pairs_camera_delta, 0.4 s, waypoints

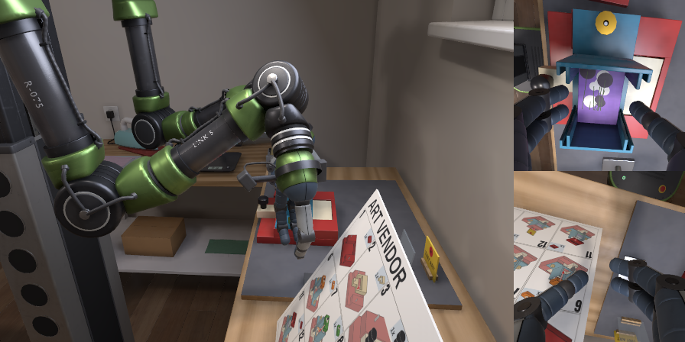R 61 112 588, 4 92 38, -22 -37 91, 23, tips 0 -21 145, 12 19 146, -12 19 147. L 93 30 905, 4 92 39, 99 2 -15, 65, tips 0 41 145, 12 -41 146, -12 -41 147. Base. Camera 506, -5 -92 -39

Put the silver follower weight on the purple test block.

R: position x=+63 y=+36 z=+97 rotation rx=+1.1 ry=+16.0 rz=+5.5 grip=+1 thumb thumb_x=+0 thumb_y=+0 thumb_z=+0 index index_x=+0 index_y=+0 index_z=+0 middle middle_x=+0 middle_y=+0 middle_z=+0 | L: position x=-6 y=-61 z=+42 rotation rx=-0.6 ry=-11.4 rz=-4.8 grip=-32 thumb thumb_x=+0 thumb_y=-18 thumb_z=+0 index index_x=+0 index_y=+18 index_z=+0 middle middle_x=+0 middle_y=+18 middle_z=+0 | base forward=+0 left=+0 turn_left=+0.0
